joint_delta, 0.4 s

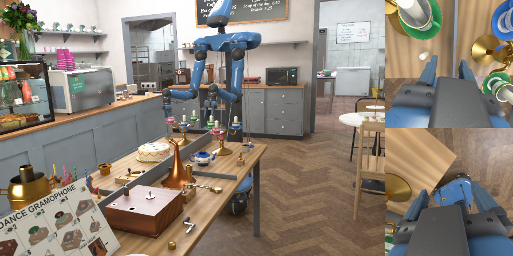R joints 0 15 90 0 -105 22, 525 -215 172, 0 0 -100, -38 -92 0, 94. L joints 4 2 115 0 -99 8, 499 245 228, 32 3 -95, 20 -98 4, 48. Torso joints 785. Base. Camera 2258 1885 709, -68 -70 -23, -71 70 -5

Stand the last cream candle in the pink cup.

R500500499500500500500 L604440452495617446500 B500500500
